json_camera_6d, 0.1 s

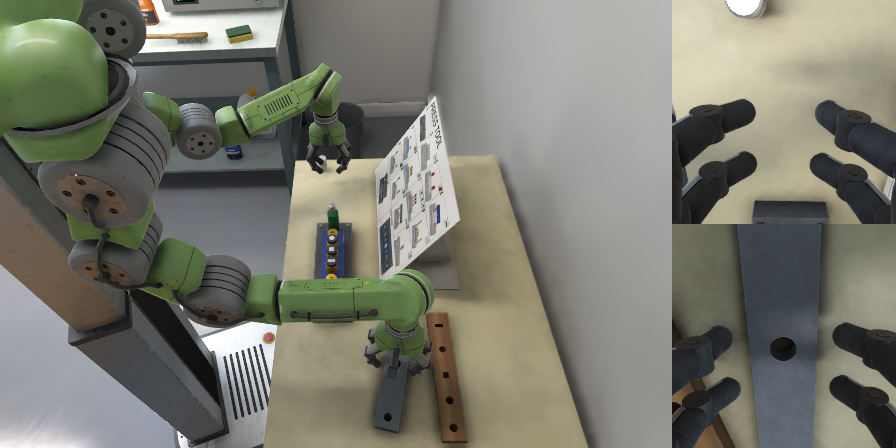R 127 279 908, 5 63 77, -97 -15 19, 59, tips 19 -38 146, 18 37 147, -18 37 146, -18 -37 146. L -17 -164 1210, 5 63 77, 100 -2 -5, 35, tips 19 26 147, 18 -25 147, -18 -25 146, -18 25 147. Base. Camera 927, -5 -64 -77
{"right": {"position": [0.127, 0.279, 0.908], "rotation": [-0.242, 0.757, -0.607, -0.969, -0.154, 0.194], "gripper": 0.059, "thumb": [0.019, -0.038, 0.146], "index": [0.018, 0.037, 0.147], "middle": [-0.018, 0.037, 0.146], "ring": [-0.018, -0.037, 0.146]}, "left": {"position": [-0.017, -0.164, 1.210], "rotation": [0.019, -0.773, 0.634, 0.999, -0.018, -0.052], "gripper": 0.035, "thumb": [0.019, 0.026, 0.147], "index": [0.018, -0.025, 0.147], "middle": [-0.018, -0.025, 0.146], "ring": [-0.018, 0.025, 0.147]}, "base": [0.000, 0.000, 0.000]}

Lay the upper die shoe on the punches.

{"right": {"position": [0.127, 0.287, 0.917], "rotation": [-0.244, 0.757, -0.606, -0.968, -0.156, 0.195], "gripper": 0.060, "thumb": [0.019, -0.039, 0.147], "index": [0.018, 0.038, 0.147], "middle": [-0.018, 0.038, 0.146], "ring": [-0.018, -0.037, 0.147]}, "left": {"position": [-0.017, -0.164, 1.210], "rotation": [0.019, -0.773, 0.634, 0.999, -0.018, -0.051], "gripper": 0.035, "thumb": [0.019, 0.027, 0.147], "index": [0.018, -0.025, 0.147], "middle": [-0.018, -0.024, 0.146], "ring": [-0.018, 0.025, 0.146]}, "base": [0.000, 0.000, 0.000]}
